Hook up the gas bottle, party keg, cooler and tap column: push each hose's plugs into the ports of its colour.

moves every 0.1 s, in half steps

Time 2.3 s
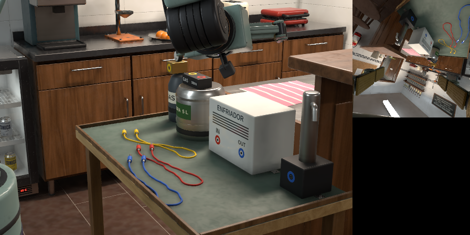C517 R531547550530524592406521525176e465416477

hold
R493506508500498500500
R484516522497496501485
R472528539492492493500
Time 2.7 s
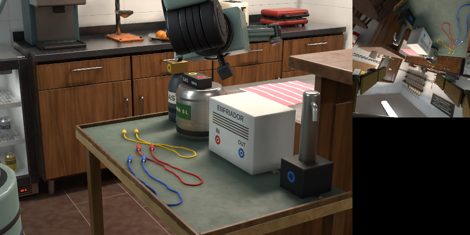C517 R529549554528526592405522523161e466416479

R458536553483486482475
R451542562474480470500
R446542564471474462472
R449542563469472460500
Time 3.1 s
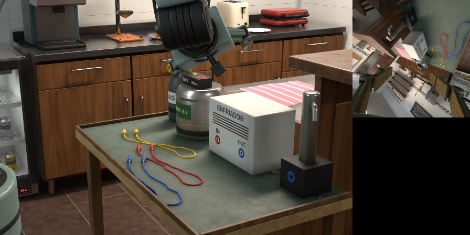C517 R520557565522534591410544505134e465416488

R451542562469472460473
R450542561471470461500
R450540559473468461474
R454542560473466461500
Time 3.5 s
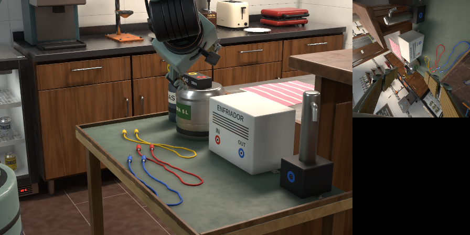C517 R508568581514549586434569472091e461414499

R455542558475464462474
R455544557477464462500
R456544555477462462474
R456546555479462463500
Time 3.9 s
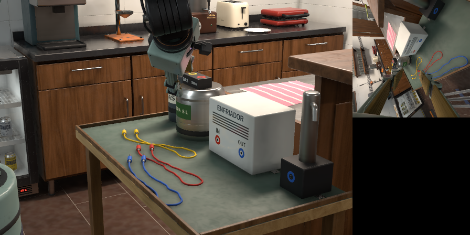C517 R498578593507560580468577445056e458415511

R458548555478460465475
R460550554480460466500
R459550552480458466483
R460552550482458466500
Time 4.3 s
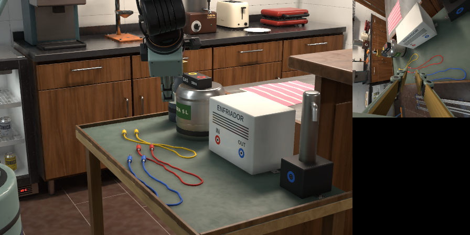C517 R489589605500570571508571430029e457417525

R460552550482458466500
R462554550484458467500
R462556548484456467500
R462556548483454469500
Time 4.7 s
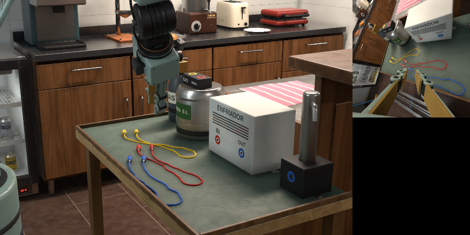C517 R481601616497579561548555432029e456421540

R460554548483454469500
R462556548485454470500
R463556547486454472500
R465556547486454472500
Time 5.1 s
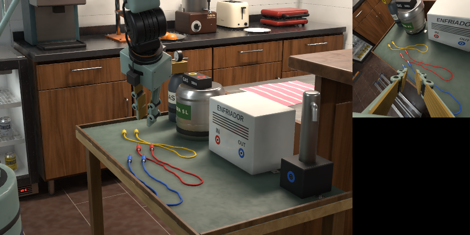C517 R474612625496586551577536447029e453427556

R462556548486452472500
R462556548486452472500
R462556548486452472500
R462560548488452475500
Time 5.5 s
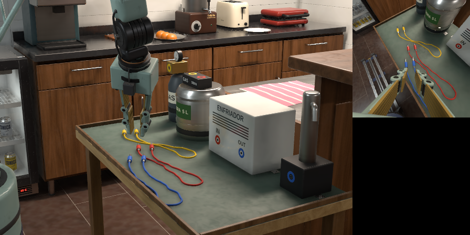C517 R464627637497592539598510482029e448435573

R462564550487454476500
R467564548489464483500
R474558540492478491500
R488546528497490497500
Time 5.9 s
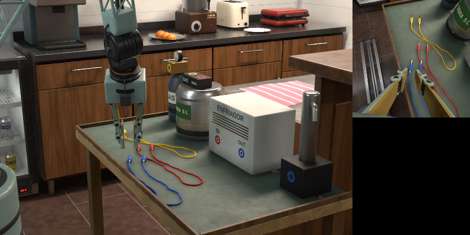C517 R458641647499595531600500505029e443446589

R494530517500496500500
R499516508
hold
hold
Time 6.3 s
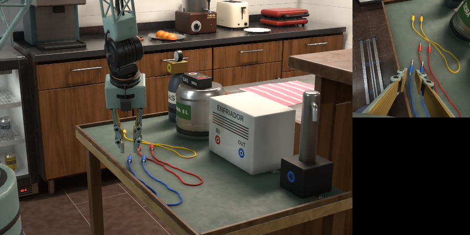C517 R457644648498595531600500506029e444450593

R500498500
R500500500
R500502500
R499510502500502500500
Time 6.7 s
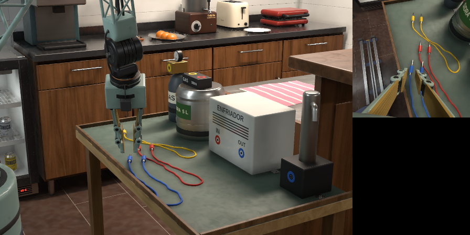C517 R457644648498595531600500506029e444450593

R500520506
R499532510500502500500
R498536512500504500500
R498532512
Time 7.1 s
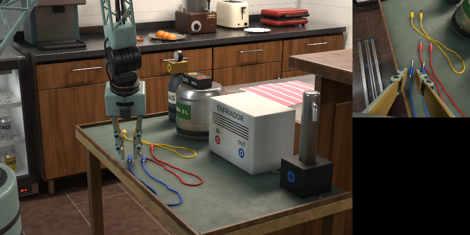C517 R457651651499595531600500504029e445455598

R499526508
R501516504
R501510503
hold
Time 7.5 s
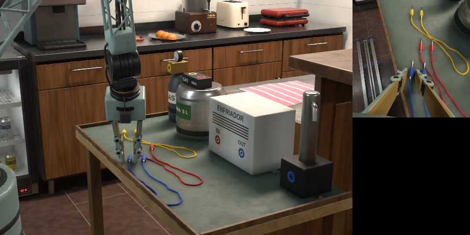C517 R457654652499595531600500504029e446459601

hold
hold
R500500500500500500471
hold
hold
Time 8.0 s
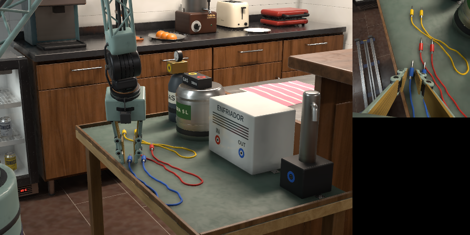C517 R457654652499595531600500504027e446459601

hold
hold
hold
hold
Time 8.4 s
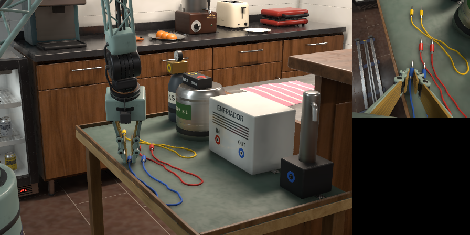C517 R457654652499595531600500504014e446459601

hold
R500482500
R503464497503502499500
R519448488504510499500
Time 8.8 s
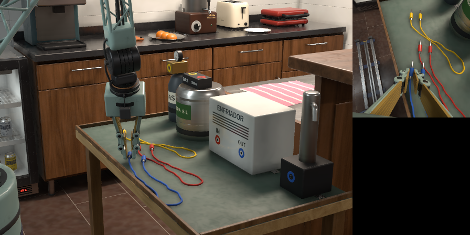C517 R458649651500595532600499502014e445456599

R543442481505522504500
R568450468505534510500
R588466460504542512500
R600482456502546511500
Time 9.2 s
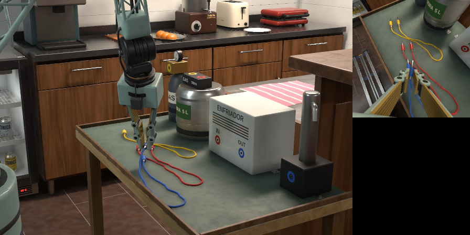C517 R474640644502594535597507475014e451448587

R600488456501548511500
R601494458501550509500
R601498458503548510500
R603504459503548510500
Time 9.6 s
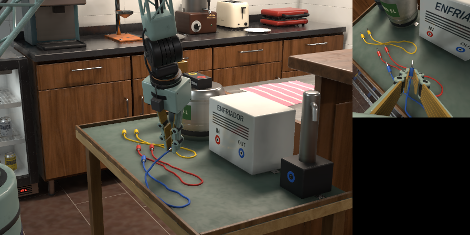C517 R495639634506593536581517443014e464448577

R603508459502548511500
R602512461503546510500
R602512467504544508500
R596512480504540506500
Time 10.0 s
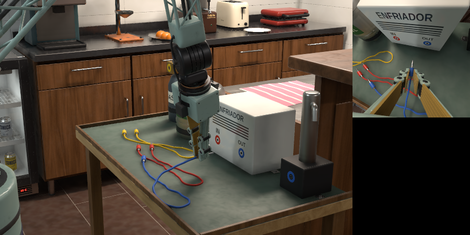C517 R517642626509593536555525420014e478452569

R587508494503532503500
R568502506503520499500
R548500514503510497500
R532498517
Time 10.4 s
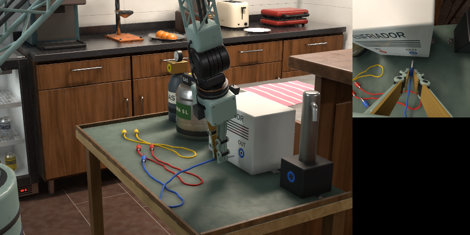C517 R530643626513592537544528414014e485456567

R519496513501502496500
R510496508
hold
hold
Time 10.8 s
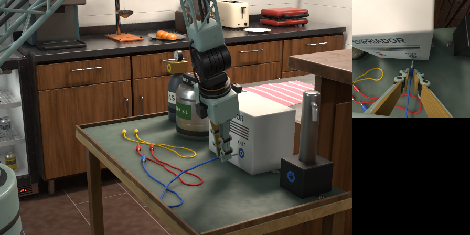C517 R532643628515592537544528414014e485456568

hold
R507500504
R514500509500498500500
R518500510
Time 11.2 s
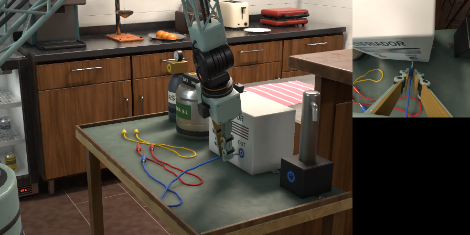C517 R533643629514592537544527415014e485457568

R520498509
R521498512501500498500
R521500512
R521498512
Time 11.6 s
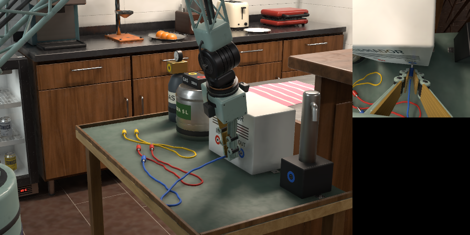C517 R537643631514592537544527415014e487458568

R523496512503502497500
R525496515
R523496512502502494500
R527496513
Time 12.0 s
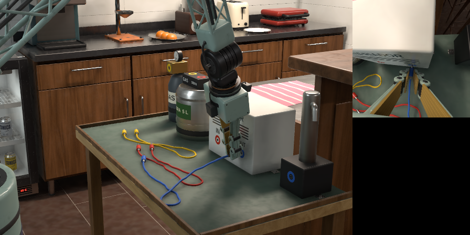C517 R539643632515592537544527415014e487459568

R528494516
hold
hold
hold
